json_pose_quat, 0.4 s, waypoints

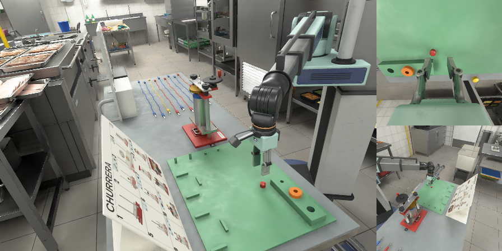R 309 666 79, 0 -1 -100, 51 -86 1, 36. Base. Camera 372 1265 568, 22 -84 -49, -97 -20 -9
{"arm": {"position": [0.309, 0.666, 0.079], "rotation": [0.005, 0.964, 0.265, -0.001], "gripper": 0.036}, "base": [0.000, 0.000, 0.000]}

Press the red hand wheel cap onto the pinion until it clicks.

{"arm": {"position": [0.300, 0.681, 0.066], "rotation": [-0.001, 0.966, 0.257, 0.000]}}
